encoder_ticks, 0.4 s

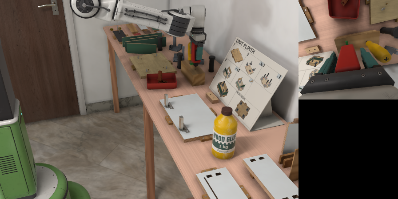R joints 13 72 -94 80 73 -83 70, 893 224 142, 0 0 -100, 3 100 0, 74. Torso joints 553. Camera 204 -1327 864, 23 83 -51, 96 -28 -3
2194,2863,981,2953,2875,1102,2845,74,553

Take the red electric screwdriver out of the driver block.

2194,2863,981,2953,2874,1102,2844,34,553
